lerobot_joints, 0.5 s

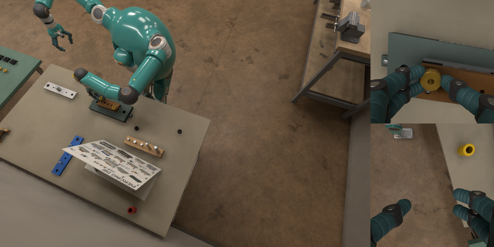R joints 69 116 -43 131 116 -87 39, 294 -372 1068, 1 0 -100, 100 0 1, 53, tips 0 -36 145, 12 34 146, -12 34 146. L joints 95 36 -72 101 -91 89 -163, 412 4 941, -1 -1 -100, -37 93 0, 18, tips 0 18 145, 12 -17 147, -12 -17 146. Torso joints 471. Base. Camera 579 846 1983, -31 -26 -92, -61 79 -2
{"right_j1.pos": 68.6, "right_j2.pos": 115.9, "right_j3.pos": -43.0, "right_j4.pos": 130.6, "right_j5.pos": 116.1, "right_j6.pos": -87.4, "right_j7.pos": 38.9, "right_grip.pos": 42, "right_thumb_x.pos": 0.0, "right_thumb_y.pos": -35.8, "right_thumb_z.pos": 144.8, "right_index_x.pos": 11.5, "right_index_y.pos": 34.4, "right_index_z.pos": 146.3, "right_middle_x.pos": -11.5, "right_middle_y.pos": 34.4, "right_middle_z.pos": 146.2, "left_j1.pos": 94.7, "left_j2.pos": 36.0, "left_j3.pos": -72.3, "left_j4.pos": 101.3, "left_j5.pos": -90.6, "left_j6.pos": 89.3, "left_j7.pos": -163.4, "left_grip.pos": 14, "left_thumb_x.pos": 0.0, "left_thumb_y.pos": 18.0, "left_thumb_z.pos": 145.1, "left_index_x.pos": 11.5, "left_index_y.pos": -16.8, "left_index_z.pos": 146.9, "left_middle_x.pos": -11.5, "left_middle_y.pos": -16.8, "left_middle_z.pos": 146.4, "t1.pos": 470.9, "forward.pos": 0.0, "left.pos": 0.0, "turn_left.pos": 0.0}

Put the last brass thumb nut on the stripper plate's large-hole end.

{"right_j1.pos": 68.6, "right_j2.pos": 116.0, "right_j3.pos": -43.0, "right_j4.pos": 130.6, "right_j5.pos": 116.2, "right_j6.pos": -87.4, "right_j7.pos": 38.9, "right_grip.pos": 42, "right_thumb_x.pos": 0.0, "right_thumb_y.pos": -35.7, "right_thumb_z.pos": 144.7, "right_index_x.pos": 11.5, "right_index_y.pos": 35.5, "right_index_z.pos": 146.3, "right_middle_x.pos": -11.5, "right_middle_y.pos": 35.5, "right_middle_z.pos": 146.2, "left_j1.pos": 95.0, "left_j2.pos": 35.7, "left_j3.pos": -72.7, "left_j4.pos": 101.4, "left_j5.pos": -91.1, "left_j6.pos": 89.5, "left_j7.pos": -163.4, "left_grip.pos": 2, "left_thumb_x.pos": 0.0, "left_thumb_y.pos": 17.0, "left_thumb_z.pos": 145.1, "left_index_x.pos": 11.5, "left_index_y.pos": -15.8, "left_index_z.pos": 146.9, "left_middle_x.pos": -11.5, "left_middle_y.pos": -15.8, "left_middle_z.pos": 146.4, "t1.pos": 470.9, "forward.pos": -0.1, "left.pos": -0.1, "turn_left.pos": 0.0}
